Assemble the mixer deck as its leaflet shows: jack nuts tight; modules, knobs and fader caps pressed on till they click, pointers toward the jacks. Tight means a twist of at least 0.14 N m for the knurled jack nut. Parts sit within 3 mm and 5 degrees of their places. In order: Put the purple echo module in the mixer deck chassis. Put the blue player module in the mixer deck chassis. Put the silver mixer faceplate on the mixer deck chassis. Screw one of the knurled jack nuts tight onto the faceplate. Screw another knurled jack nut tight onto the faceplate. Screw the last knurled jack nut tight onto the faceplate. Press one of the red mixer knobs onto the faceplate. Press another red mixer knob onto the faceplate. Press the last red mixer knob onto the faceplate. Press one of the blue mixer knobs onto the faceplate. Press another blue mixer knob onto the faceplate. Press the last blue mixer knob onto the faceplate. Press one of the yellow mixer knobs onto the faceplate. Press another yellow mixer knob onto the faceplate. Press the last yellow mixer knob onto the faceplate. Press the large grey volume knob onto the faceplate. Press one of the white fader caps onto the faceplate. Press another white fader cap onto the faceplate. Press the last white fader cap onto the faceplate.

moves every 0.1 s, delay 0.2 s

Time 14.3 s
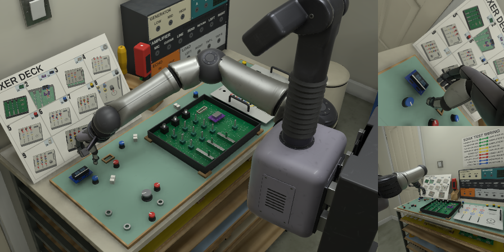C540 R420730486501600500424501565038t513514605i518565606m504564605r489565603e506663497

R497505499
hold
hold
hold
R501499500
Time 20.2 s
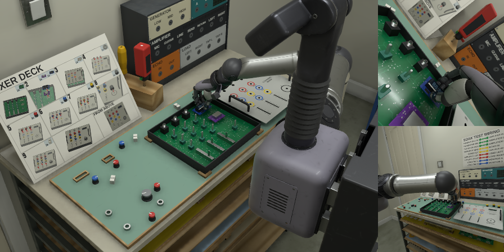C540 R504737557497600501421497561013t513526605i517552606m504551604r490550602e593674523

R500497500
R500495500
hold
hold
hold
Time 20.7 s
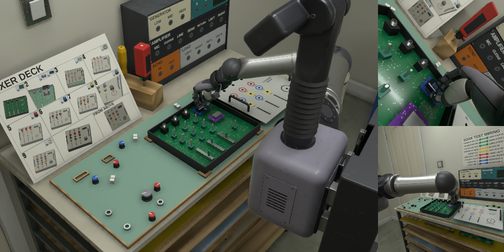C540 R504736557497600500421498561013t513526605i517552606m504551604r490550602e594674523

hold
R499498499t500510497i500494498m500498499r500498499
Rt500501500i500500501m500500501r500499500
R500493499t500499500i500502500m500502500r500502500
R500486499t500498500i500503500m500503500r500503500
R500476499t500497499i500504499m500504499r500505500
R500469499t500493499i500508499m500508500r500510500
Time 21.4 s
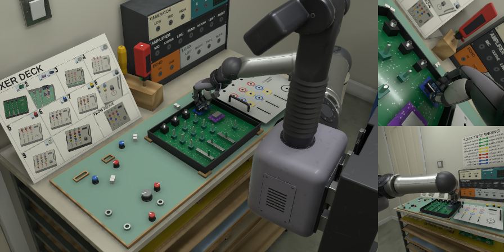C540 R504735557498600500421498561017t513524605i517553607m504553605r490551603e594674523

R500464499t500491499i500510499m500509500r500510500
R500464498t500494500i500507500r500508500
R500469499
R500476499m500501501
R499485499
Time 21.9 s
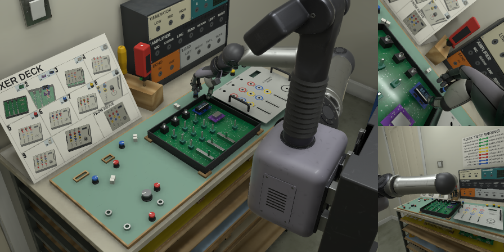C540 R504724557497600500421498561035t513516604i517563605m503562605r490562603e596675522

hold
hold
hold
hold
B496498500
B485494500
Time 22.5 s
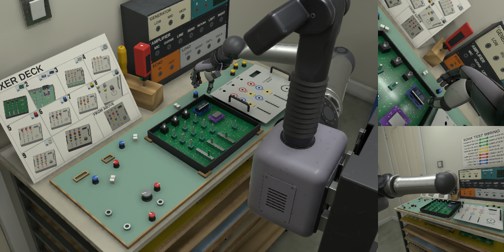C540 R504718557498600500421498561036t513515605i517564606m503564606r490564603e596674522

B470488500
B458483500
B452481500
B453481500
B461484500
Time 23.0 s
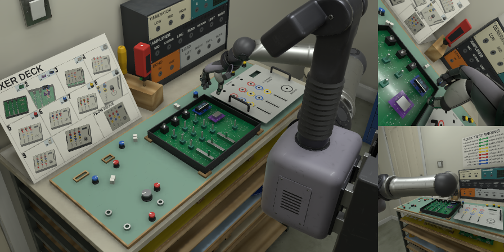C540 R514718555498600500421498561036t513515605i517564606m503564606r490564603e607675520

B474490500
hold
hold
R496501500
hold
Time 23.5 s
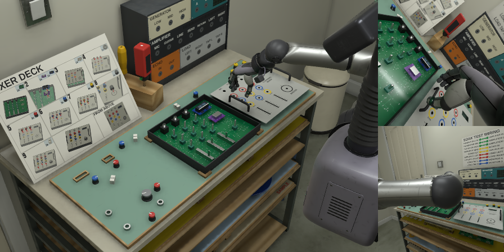C540 R534718551497600500421498561036t513515605i517564606m503563606r490564603e625674516

hold
hold
hold
hold
hold
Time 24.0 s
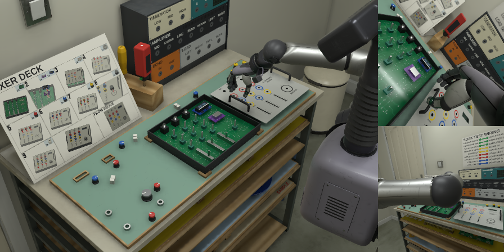C540 R533718551498600500421498561036t513515605i517564606m503563606r490564603e624674516

hold
R500499500500505499500t500505500i500494500m500495500r500495499
R500499502500512498500t500506499i500496499m500498499
R500499504500524498500t500503500i500496500m500497500r500497500
R500500506500535498500t500504499i500496499m500498499r500499500
R500500507500544499500t500510498i500493499m500496499
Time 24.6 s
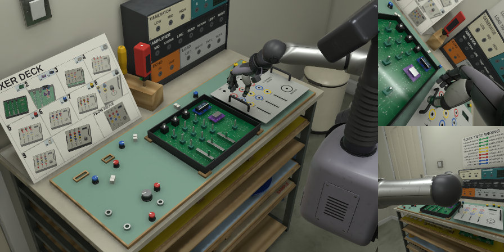C540 R532718551498600500424499565029t513518604i517560606m503561605r490560602e624674517

R501500508500549500500t500502500i500498500m500499500
R501499509500552500500t500497501i501502501
R501499510501553500500
R501499510501553500500i500502500
R500500509501552500500
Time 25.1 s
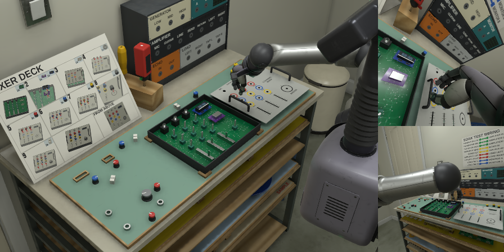C540 R533718554500600499472501596022t513523604i517556605m503558605r490559602e615666520

R500501508501552500500e452486503
R500504508501550500500e454494502
R501514509500540500500e462500501
R501523509500527500500e471506501
R502525507500514500500
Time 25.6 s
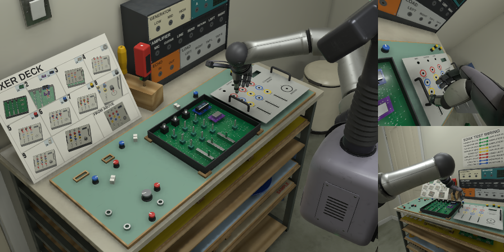C540 R533719559500600500544500590026t513520605i517558605m503559605r490559602e596658522

R501521504
R501513501
hold
hold
hold
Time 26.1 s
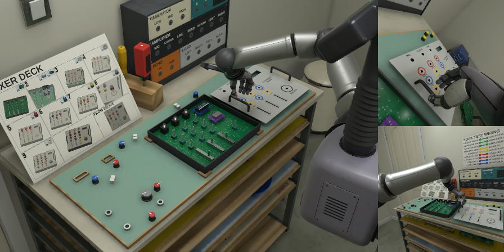C540 R534727562500600500564500577026t513520605i517558605m503559605r490559602e588660522

hold
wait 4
R500506499
R501514498
R501519498
R500517499
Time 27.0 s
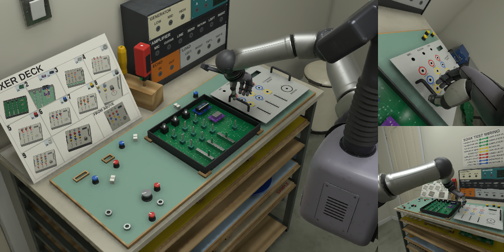C540 R534729561500600500564500577026t513520605i517558605m503559605r490559602e588660522

R500511499
hold
hold
hold
R500499499
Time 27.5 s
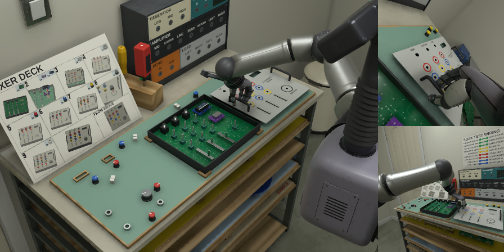C540 R534735561500600500564500577026t513520605i517558605m503559605r490559602e586662522

hold
Rt500505500i500495500m500495500r500495500
hold
Rt500505500i500495500m500495500r500495500
Rt500504500i500495500m500495500r500495500
Rt500504500i500495500m500495500r500495500
Rt500504500i500494500m500495500r500495500
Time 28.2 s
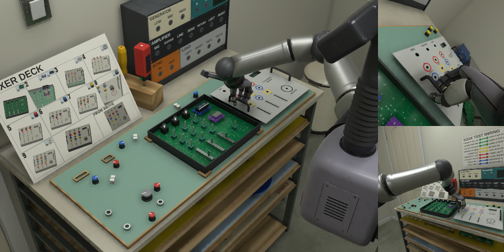C540 R534735561500600500564500577015t513525605i517553605m503553605r490554602e586662522

Rt500505500i500494500m500495500r500495500
Rt500505500i500494500m500495500r500495500
Rt499505500i500499500m500495500r500495500
Rt499505500i500500499m500495500r500495500
Rt500503498i500495498m500499499r500499500
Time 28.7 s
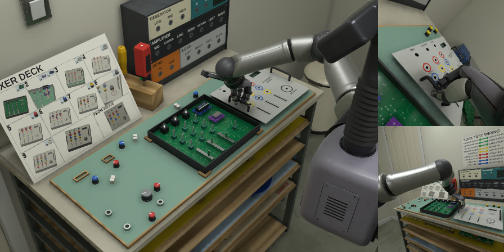C540 R534735561500600500564500577003t513531605i517547606m503546605r490547602e586662522

Rt501508496i500491497m500499498r500497499
Rt502513495i499489497m500498498r500496498
Rt502513495m500497498
hold
Rm500498499
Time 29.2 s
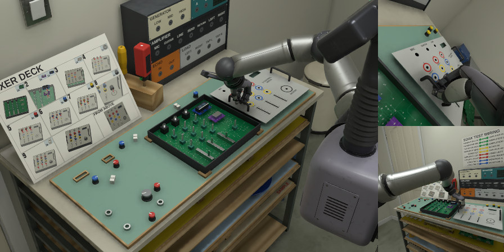C540 R534735561500600500564500577000t513534604i518544606m503543604r489544602e586662522

R500497499i500490496
R502490500
R504481501
R507468505
R510456509e517490499
R514446514e521489498
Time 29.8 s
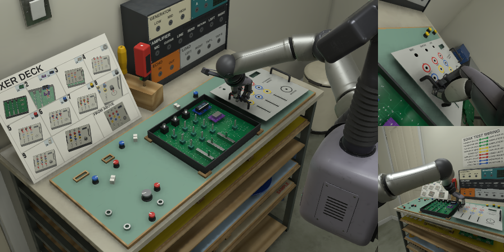C540 R535732562500600500564500577000t513534604i518543606m503542604r489543602e587661522

R519441519t501512495m501500500e522489498
R524440524e522489497
R527442527e519490497
R531446531m500499499r501498499
R533450534
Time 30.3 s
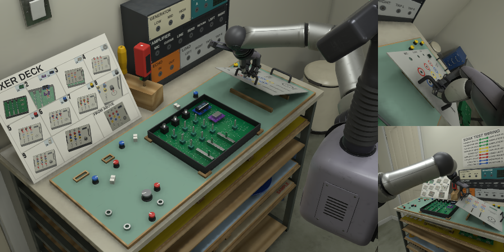C540 R541710569499600500564501577000t513535603i519543606m504542604r489543602e595657522

R535455536501500499500
R536461537
R536467537
R534473536
R531479532
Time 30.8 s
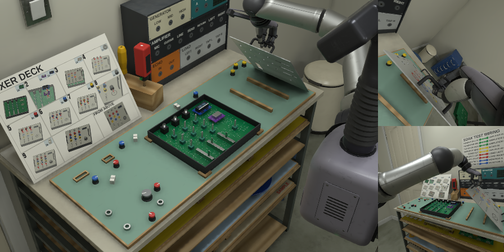C540 R555691584500600500564500577000t513535603i518543605m504542603r490542601e601653520

R527484527t501510496i498491496
R521487522
R516488516
R508485507t501511496
R499482497
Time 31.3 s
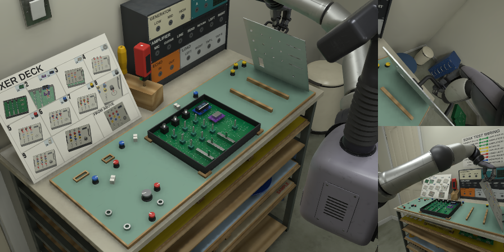C540 R566684596500600500564500577000t513536603i517542605m504542603r490542601e600652520

R489479486e497495499
R480480477
R473484469
R467490462
R461494456
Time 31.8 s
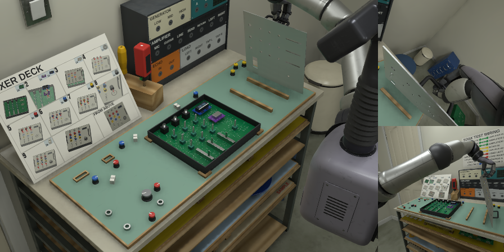C540 R565679594500600500564500577000t512536603i517543605m504542603r490542601e599650519

R456496451
R454497448
R453498447e482479491
R455499449e479473487
R457500451i500491497e475468482
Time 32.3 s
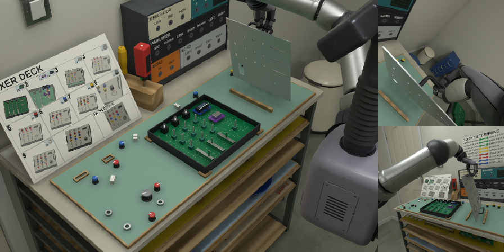C540 R547677576500600501564499577000t512536603i517543605m504542603r490542601e597646518

R459501453e472469480
R462503455e472476482
R468505462i499490496e476484486
R475506470e480489489
R481505478e484491491
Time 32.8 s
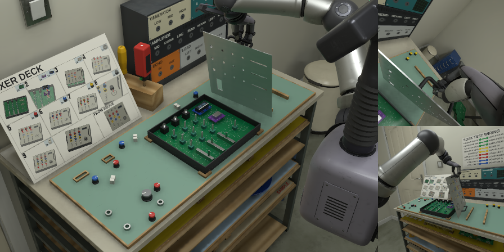C540 R530678557500600501564499577000t512536603i518543606m504542603r490542602e587635511

R485502482e487492491
R488500484
R490499486r500499500
R493499490
hold
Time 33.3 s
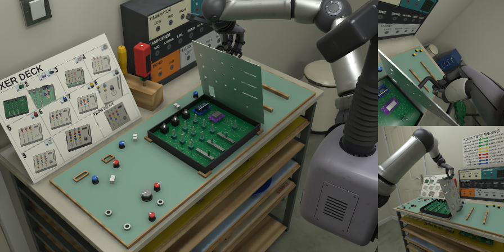C540 R522680549500600500564499577000t512536603i519542606m504542603r490542602e580631507

R499498497t502512495
hold
Rr500498499
hold
hold
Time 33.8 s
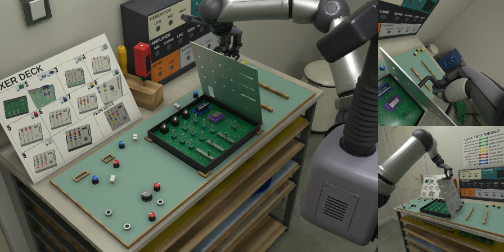C540 R521680547500600500564500577000t513536603i519543606m504542603r490542602e578631507

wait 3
R504496500500502500500
R507495501500504500500
R507494501500505500500
R505493498500503500500
R501493495
R497492493e497494494
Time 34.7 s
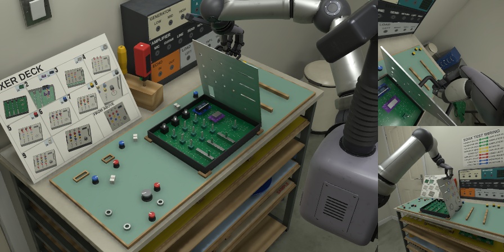C540 R522680548500600500567500575000t513536603i519543606m504542603r489542602e579630507

R493494490e493492491
R489495486e489492490
R482499479
R475504472
R468511465
